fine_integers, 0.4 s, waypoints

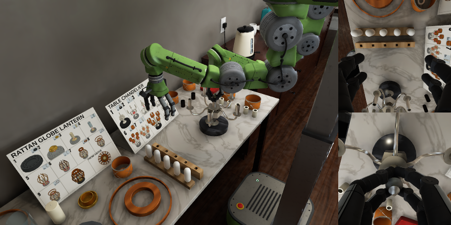R 399 72 205, 1 0 -100, 89 46 1, 0, tips 19 -5 146, 18 6 146, -18 5 146, -18 -5 145. L 442 450 326, 0 0 -100, 100 -5 0, 100, tips 18 58 147, 18 -58 147, -18 -58 147, -18 58 147. Base. Camera -178 1033 923, 56 -58 -58, -75 -65 -8
39882,7231,20495,16342,26769,77,0,1893,-530,14554,1842,612,14629,-1842,522,14604,-1842,-545,14545,44219,45005,32639,22727,21645,40,10040,1811,5811,14695,1842,-5829,14666,-1842,-5811,14682,-1842,5816,14655,0,0,0

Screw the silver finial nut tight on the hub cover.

39712,7014,20518,24529,19669,57,1000,1793,-1569,14673,1842,1504,14633,-1842,1527,14605,-1842,-1561,14651,44184,44979,32670,22724,21644,30,10051,1816,5828,14692,1842,-5785,14646,-1842,-5792,14663,-1842,5791,14636,-6,3,0
